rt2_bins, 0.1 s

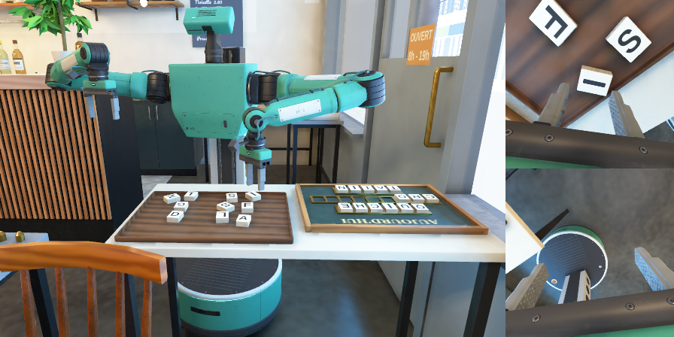R 387 -300 254, 0 0 -100, -18 -98 0, 110. L 427 269 56, 0 1 -100, -63 -78 0, 51. Base. Camera 1423 529 429, -92 -25 -30, -26 97 -1

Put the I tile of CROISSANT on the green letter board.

0 128 128 128 128 128 128 0 128 126 127 128 128 126 137 128 128 128
